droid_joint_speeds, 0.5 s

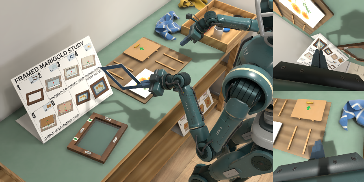R joints 30 56 -34 112 -128 68 19, 514 -272 877, 54 20 -82, 34 -94 0, 0. L joints 8 13 -18 130 -11 -79 47, 499 193 934, 87 7 -49, -25 92 -31, 1. Torso joints 371. Base. Camera -117 1327 2073, 36 -64 -67, -85 -52 4

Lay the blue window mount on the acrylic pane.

[0.00, 0.00, 0.00, 0.00, 0.00, 0.00, 0.00, 1.00, -0.09, -0.29, 0.72, 0.01, 0.30, 0.04, 0.56, 1.00, 0.000, 0.000, 0.000, 0.000]
